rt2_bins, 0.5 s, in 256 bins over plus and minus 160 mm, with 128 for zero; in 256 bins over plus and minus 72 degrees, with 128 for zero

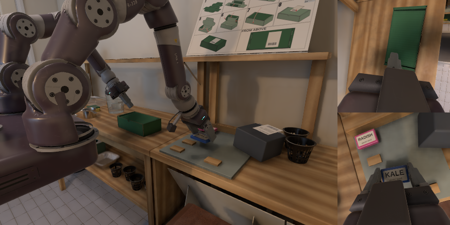R 514 -254 857, 57 -9 -82, -16 -99 0, 74. L 515 184 909, 28 -52 -80, -94 4 -35, 0. Base. Camera -79 -604 1134, 72 64 -27, 66 -75 -3

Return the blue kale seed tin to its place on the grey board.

0 125 168 127 128 127 142 70 128 128 128 128 128 128 254 128 128 128
